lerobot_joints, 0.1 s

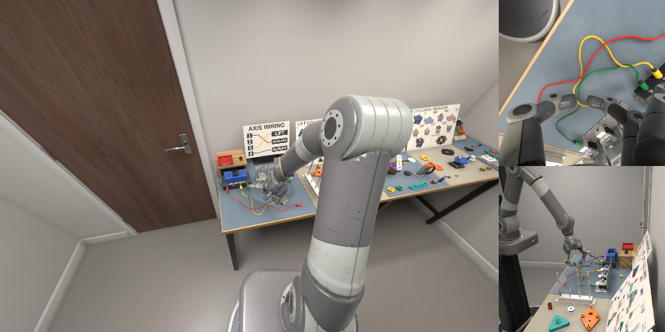R joints 9 25 13 125 -8 25 -52, 528 45 911, 14 9 -99, 64 75 16, 15, tips 0 -20 158, 30 124 157, 0 18 160, -30 122 160. Torso joints 782. Camera 21 157 1654, 71 0 -71, 1 -100 0
{"j1.pos": 9.2, "j2.pos": 25.2, "j3.pos": 13.4, "j4.pos": 125.1, "j5.pos": -8.4, "j6.pos": 25.3, "j7.pos": -51.6, "grip.pos": 10, "thumb_x.pos": 0.0, "thumb_y.pos": -20.3, "thumb_z.pos": 158.0, "index_x.pos": 30.3, "index_y.pos": 124.4, "index_z.pos": 157.3, "middle_x.pos": 0.0, "middle_y.pos": 18.0, "middle_z.pos": 160.2, "ring_x.pos": -30.3, "ring_y.pos": 121.7, "ring_z.pos": 159.7, "t1.pos": 782.2}

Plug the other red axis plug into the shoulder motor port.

{"j1.pos": 10.3, "j2.pos": 23.8, "j3.pos": 7.2, "j4.pos": 126.2, "j5.pos": -7.1, "j6.pos": 25.1, "j7.pos": -44.4, "grip.pos": 10, "thumb_x.pos": 0.0, "thumb_y.pos": -20.8, "thumb_z.pos": 158.4, "index_x.pos": 30.3, "index_y.pos": 124.3, "index_z.pos": 157.5, "middle_x.pos": 0.0, "middle_y.pos": 17.3, "middle_z.pos": 160.2, "ring_x.pos": -30.3, "ring_y.pos": 124.8, "ring_z.pos": 156.6, "t1.pos": 782.2}
